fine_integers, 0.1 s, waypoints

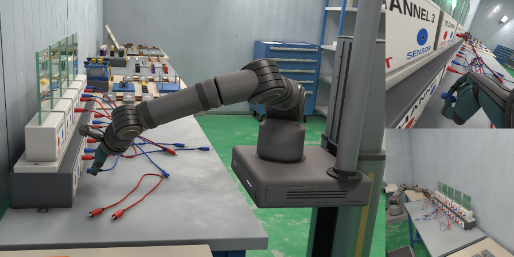R 582 88 34, 44 -4 -90, -8 -100 1, 2, tips 12 29 90, 15 49 92, 6 38 52. Base. Camera 504 1139 439, -16 -95 -26, -99 15 5
58157,8775,3353,30365,-1144,7004,205,1236,2913,8977,1512,4936,9185,556,3821,5178,0,0,0

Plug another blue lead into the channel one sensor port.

59027,8702,3341,30171,-2171,6803,0,1384,3558,8676,1637,4225,8780,555,3825,5214,2,18,0
